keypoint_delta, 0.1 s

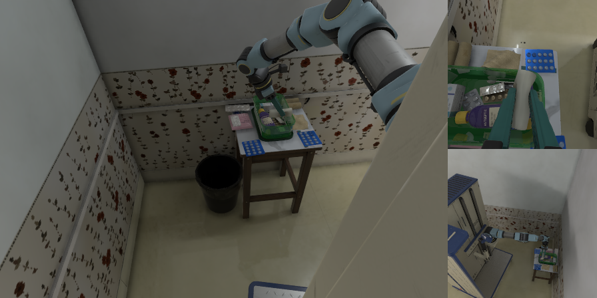R 195 590 819, 52 85 4, 7 0 -100, 20. Camera 1185, -3 69 72, 100 4 0

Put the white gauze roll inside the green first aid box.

R495507497501501492500500501
